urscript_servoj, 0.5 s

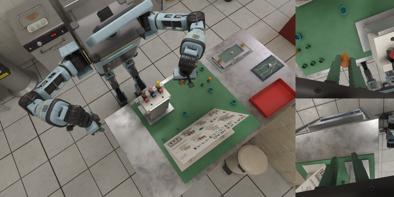R joints 139 61 -92 100 -70 96 -49, 483 -323 282, 13 18 -98, -99 0 -13, 29. L joints 135 34 -92 87 108 -101 22, 520 183 262, -1 1 -100, -55 -84 0, 16. Torso joints 440. Base. Camera 827 -195 1180, -34 16 -93, 56 82 -6
servoj([2.4321, 1.0670, -1.5996, 1.7432, -1.2281, 1.6817, -0.8497]) # right
rq_move(189) # right
servoj([2.3539, 0.5849, -1.6122, 1.5221, 1.8879, -1.7651, 0.3819]) # left
rq_move(217) # left
set_torso([0.440])
set_base([0.000, 0.000, 0.0000])

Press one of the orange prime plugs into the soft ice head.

servoj([2.4379, 1.0661, -1.5964, 1.7425, -1.2257, 1.6862, -0.8480]) # right
servoj([2.3735, 0.3263, -1.5982, 1.4163, 1.9363, -1.7310, 0.5828]) # left
rq_move(255) # left
set_torso([0.438])
set_base([0.000, 0.000, -0.0001])
